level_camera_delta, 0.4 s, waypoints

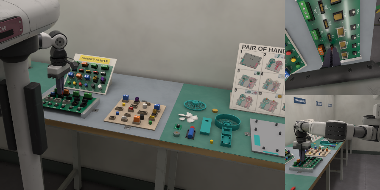R -329 569 1260, 0 100 0, -28 -1 -96, 4. Camera 1427, 2 41 91, 100 -5 0

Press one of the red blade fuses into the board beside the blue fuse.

R500504500500500500496
